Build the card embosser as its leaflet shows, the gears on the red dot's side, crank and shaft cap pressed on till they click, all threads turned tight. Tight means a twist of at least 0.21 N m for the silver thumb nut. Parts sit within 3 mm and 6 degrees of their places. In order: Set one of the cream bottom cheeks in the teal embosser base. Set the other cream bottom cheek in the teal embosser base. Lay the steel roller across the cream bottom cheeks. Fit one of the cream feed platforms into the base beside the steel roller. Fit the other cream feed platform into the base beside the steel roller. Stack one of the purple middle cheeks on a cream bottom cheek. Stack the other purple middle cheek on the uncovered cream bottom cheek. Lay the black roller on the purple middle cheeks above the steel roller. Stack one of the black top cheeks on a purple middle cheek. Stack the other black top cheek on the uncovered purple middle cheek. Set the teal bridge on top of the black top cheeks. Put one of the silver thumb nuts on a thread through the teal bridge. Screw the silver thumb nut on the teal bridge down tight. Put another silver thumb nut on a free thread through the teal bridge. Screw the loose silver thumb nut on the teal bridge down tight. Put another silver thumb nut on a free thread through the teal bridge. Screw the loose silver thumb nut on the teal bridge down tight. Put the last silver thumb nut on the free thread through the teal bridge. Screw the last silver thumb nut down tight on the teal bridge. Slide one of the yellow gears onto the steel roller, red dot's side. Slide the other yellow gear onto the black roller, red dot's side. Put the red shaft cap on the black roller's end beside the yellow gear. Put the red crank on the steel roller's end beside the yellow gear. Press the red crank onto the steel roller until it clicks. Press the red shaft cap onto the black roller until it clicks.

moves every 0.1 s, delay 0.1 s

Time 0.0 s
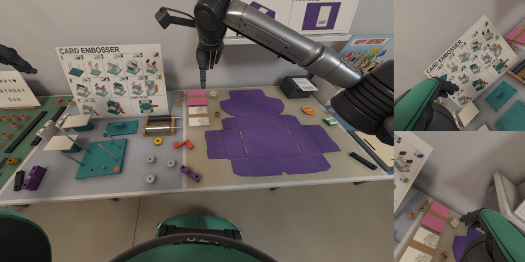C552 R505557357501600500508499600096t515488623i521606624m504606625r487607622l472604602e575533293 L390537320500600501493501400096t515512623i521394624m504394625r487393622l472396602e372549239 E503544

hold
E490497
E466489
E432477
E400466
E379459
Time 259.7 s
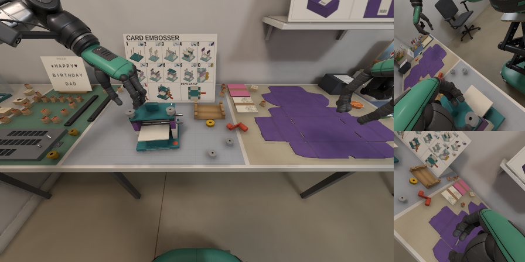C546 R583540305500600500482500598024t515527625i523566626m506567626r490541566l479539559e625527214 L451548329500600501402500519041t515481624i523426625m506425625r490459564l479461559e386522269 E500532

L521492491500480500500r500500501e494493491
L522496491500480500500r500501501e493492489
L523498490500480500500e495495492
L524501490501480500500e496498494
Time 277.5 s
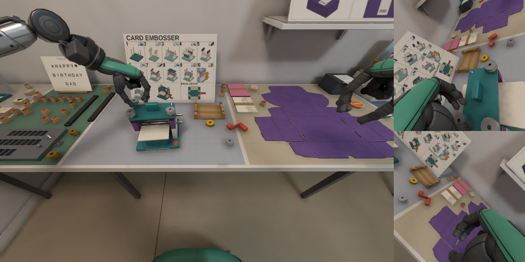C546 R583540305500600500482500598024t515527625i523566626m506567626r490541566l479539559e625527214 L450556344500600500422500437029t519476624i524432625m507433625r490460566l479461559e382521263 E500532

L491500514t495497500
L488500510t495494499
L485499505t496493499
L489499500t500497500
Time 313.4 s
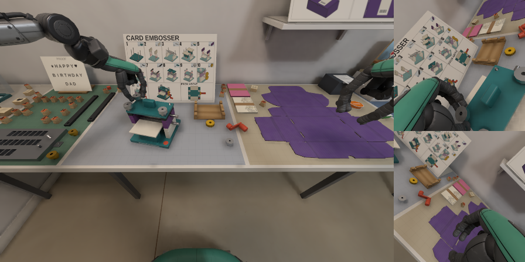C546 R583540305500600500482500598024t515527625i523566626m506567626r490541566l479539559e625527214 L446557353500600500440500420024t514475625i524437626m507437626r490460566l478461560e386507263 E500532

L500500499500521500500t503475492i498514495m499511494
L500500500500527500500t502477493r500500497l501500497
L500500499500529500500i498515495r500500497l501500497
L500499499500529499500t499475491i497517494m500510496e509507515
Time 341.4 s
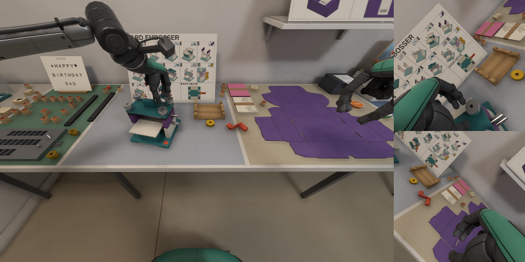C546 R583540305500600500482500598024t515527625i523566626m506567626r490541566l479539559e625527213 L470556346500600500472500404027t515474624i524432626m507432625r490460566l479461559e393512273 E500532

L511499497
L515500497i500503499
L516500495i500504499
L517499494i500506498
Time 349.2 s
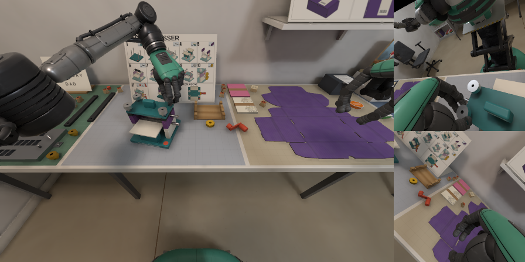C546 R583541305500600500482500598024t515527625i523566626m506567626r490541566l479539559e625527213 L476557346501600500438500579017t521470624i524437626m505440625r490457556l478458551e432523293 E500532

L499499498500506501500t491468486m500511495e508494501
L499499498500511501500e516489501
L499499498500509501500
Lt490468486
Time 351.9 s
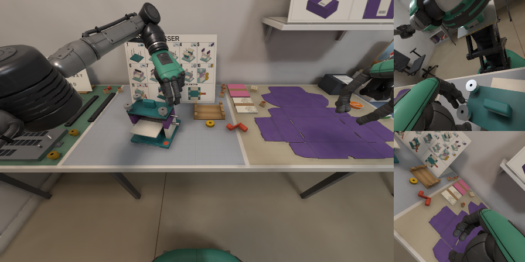C546 R583541305500600500482500598024t515527625i523566626m506567626r490541566l479539559e625527214 L476557347502600500446501584033t515478625i524429626m506430625r490460562l478461556e437521294 E500532

Lr500500502
Lr500500501
Ll500500501
hold
L500496499500501501500
L499484498500501502500e505483498
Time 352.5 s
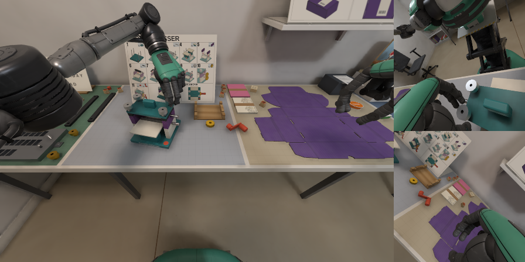C546 R583541305500600500482500598024t515527625i523566626m506567626r490541566l479539559e625527214 L476557347501600500446501584033t516477624i523429626m506430625r490460566l479461560e437521294 E500532

L498472497501498502500e501471496
L495471496501491501500e485475493
L493478493500484500500e469483493
L488487491500481500500
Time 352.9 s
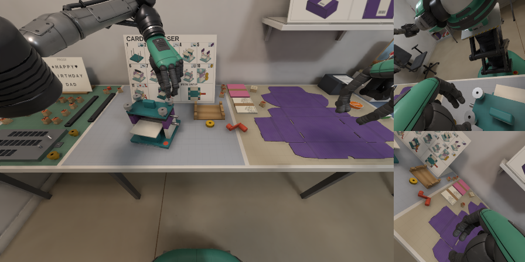C546 R583541305500600500482500598024t515527625i523566626m506567626r490541566l479539559e625527214 L475549346499600501442499581033t516477624i523429626m506430625r490460566l479461560e435512292 E500532

L485493489500480500500
L482495486500480499500
L480497483500480499500
L477499480499480500500
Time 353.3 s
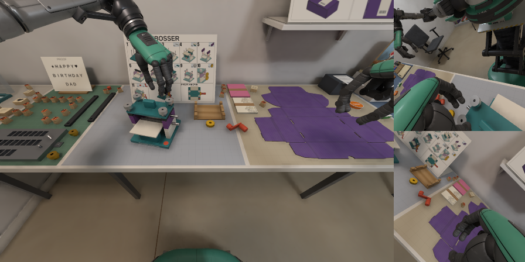C546 R583541305500600500482500598024t515527625i523566626m506567626r490541566l479539559e625527213 L469545341499600500422499562033t516477624i523429626m506430625r490460566l479461560e416509287 E500532

Re500500500 L475501479499480500500e454498470
L473503479500480500500e456500467
L472503478500480500500e458502463
L471503477500480500500e462505463
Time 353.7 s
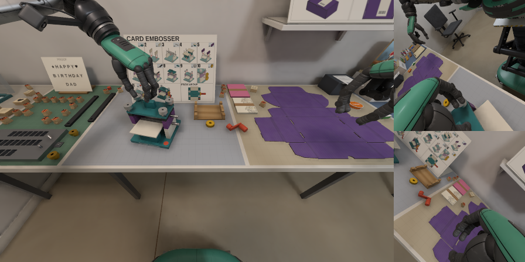C546 R583541305500600500482500598024t515527625i523566626m506567626r490541566l479539559e625527214 L457546332499600500406499533033t516477624i523429626m506430625r490460566l479461560e397508275 E500532

L472503476500481500500e465508461
L471503476500481500500e468511459
L471503476499480500500e472513459
L471502476499480500500e475516458
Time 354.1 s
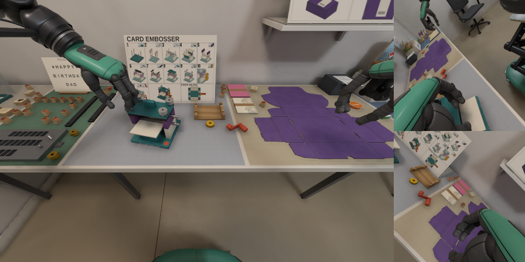C546 R583541305500600500482500598024t515527625i523566626m506567626r490541566l479539559e625527214 L445547322500600500400499505033t516477624i523429626m506430625r490460566l479461560e382511259 E500532

L471501477500480500500e479517458
L472501477500480500500
L473501477499480500500
L473500478499481500500
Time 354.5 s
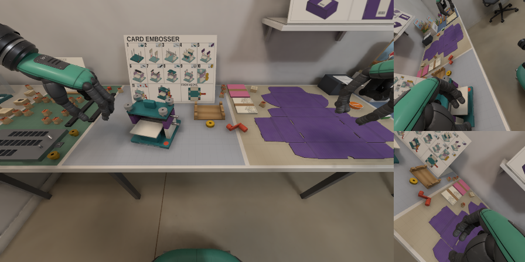C546 R583541305500600500482500598024t515527625i523566626m506567626r490541566l479539559e625527214 L434548313500600500403500476033t516477624i523429626m506430625r490460566l479461560e372519242 E500532

L473500479499481501500
L474500479500480501500
L474500478500480500500
L474500479500480500500
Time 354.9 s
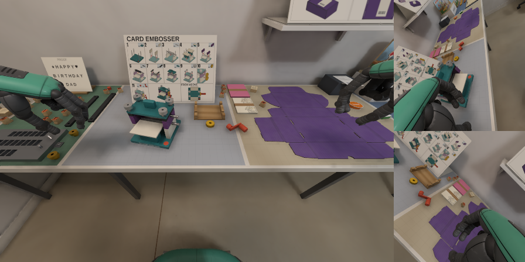C546 R583541305500600500482500598024t515527625i523566626m506567626r490541566l479539559e625527214 L422548304500600500414500450033t516477624i523429626m506430625r490460566l479461560e369529226 E500532

L475501479499481501500e503525470
L476502481499482501500e505524475
L480502484499485500500
L488501490500491500500
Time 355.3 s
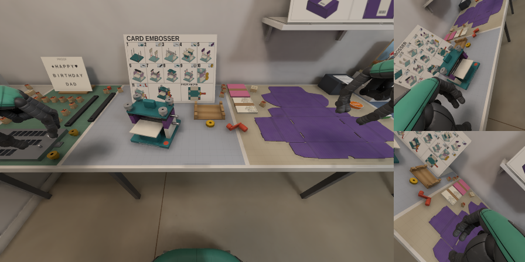C546 R583541305500600500482500598024t515527625i523566626m506567626r490541566l479539559e625527214 L412549296500600500430500428033t516477624i523429626m506430625r490460566l479461560e370540213 E500532

hold
hold
hold
L500500500499500500500 B500502501
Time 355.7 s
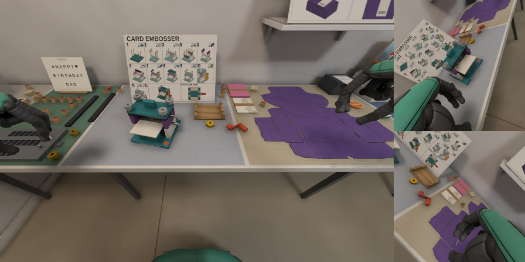C546 R583541305500600500482500598024t515527625i523566626m506567626r490541566l479539559e625527214 L410549294500600500434500425033t516477624i523429626m506430625r490460566l479461560e371543209 E500532

B502507504
B504513507
B506521511
B508528515
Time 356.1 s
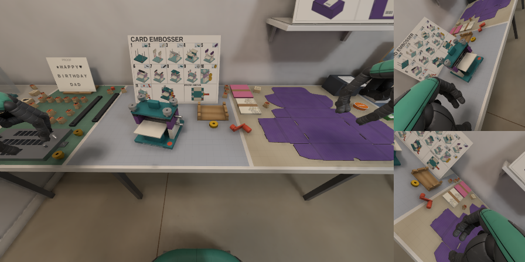C546 R583541305500600500482500598024t515527625i523566626m506567626r490541566l479539559e626527213 L410549294500600499434499425033t516477624i523429626m506430625r490460566l479461560e371542210 E500532

B510535518
B512540521
B513546524
B515551528
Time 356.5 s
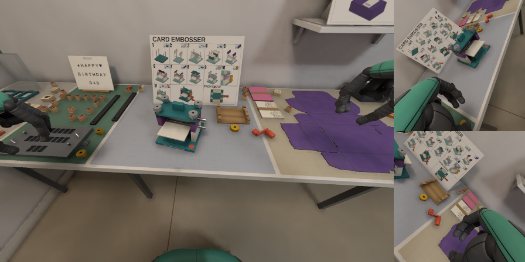C546 R583541305500600500482500598024t515527625i523566626m506567626r490541566l479539559e628527212 L410549294500600499434499425033t516477624i523429626m506430625r490460566l479461560e373542210 E500532

B516556530
B517561532
B517565534
B518568536
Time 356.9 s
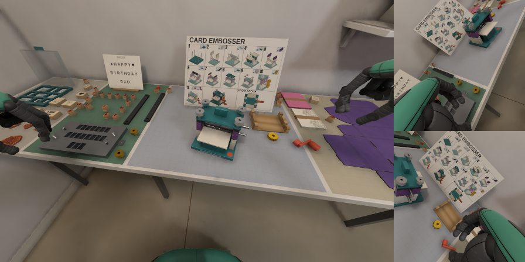C546 R583541305500600500482500598024t515527625i523566626m506567626r490541566l479539559e629527211 L410549294500600499434499425033t516477624i523429626m506430625r490460566l479461560e374542210 E500532

B519570537
B520572538
B520573539
B520573539
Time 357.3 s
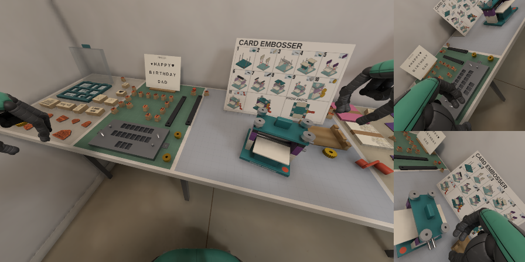C546 R583541305500600500482500598024t515527625i523566626m506567626r490541566l479539559e625527214 L410549294500600499434499425033t516477624i523429626m506430625r490460566l479461560e370542209 E500532

B520573539
B519572538
B519571537
B518568536
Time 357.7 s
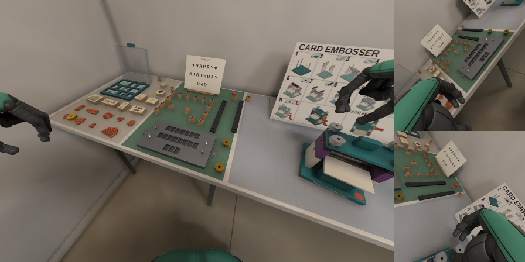C546 R583541305500600500482500598024t515527625i523566626m506567626r490541566l479539559e629527211 L410549294500600499434499425033t516477624i523429626m506430625r490460566l479461560e374542210 E500532

B518565535
B517562533
B516558530
B515553528
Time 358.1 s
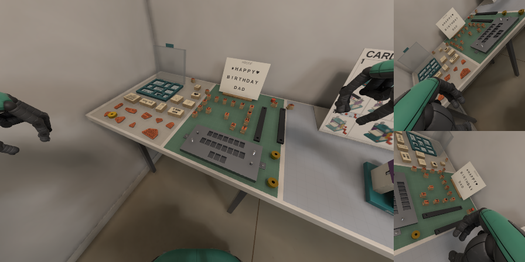C546 R583541305500600500482500598024t515527625i523566626m506567626r490541566l479539559e629527211 L410549294500600499434500425033t516477624i523429626m506430625r490460566l479461560e374542210 E500532

B513547525
B512541522
B510535519
B509529516
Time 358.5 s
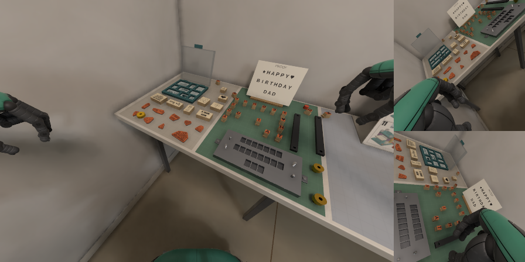C546 R583541305500600500482500598024t515527625i523566626m506567626r490541566l479539559e628527212 L410549294500600499434500425033t516477624i523429626m506430625r490460566l479461560e373542210 E500532

B507522512
B505515508
B502508504
hold
